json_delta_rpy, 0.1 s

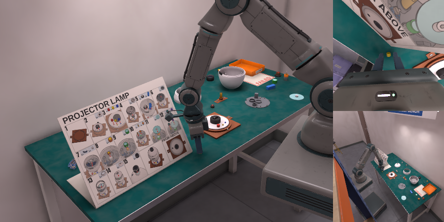R 476 29 28, -10 -7 -99, 60 -80 0, 28. Base. Camera -90 977 790, 52 -70 -48, -82 -57 -5

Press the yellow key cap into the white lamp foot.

{"arm": {"position": {"x": -0.4, "y": -0.2, "z": -3.2}}}
